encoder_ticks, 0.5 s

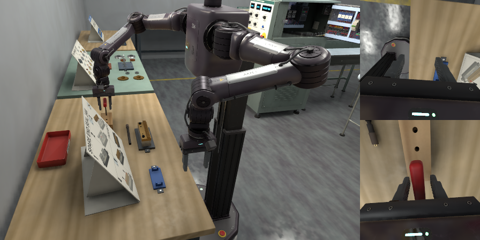R joints 84 40 -114 78 -60 2 40, 525 -250 90, 1 3 -100, 100 0 1, 42. L joints 89 113 -111 132 -73 -15 17, 226 410 167, 0 0 -100, 100 0 0, 64. Torso joints 901. Base. Camera 478 1036 725, -25 -83 -49, -96 26 4
3003,2500,754,2941,1360,2067,2503,42,3055,3337,783,3555,1223,1880,2239,64,901,0,0,2048

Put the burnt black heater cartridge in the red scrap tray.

3083,2504,798,3098,1247,2049,2641,42,3055,3335,781,3553,1225,1880,2238,64,902,0,0,2048
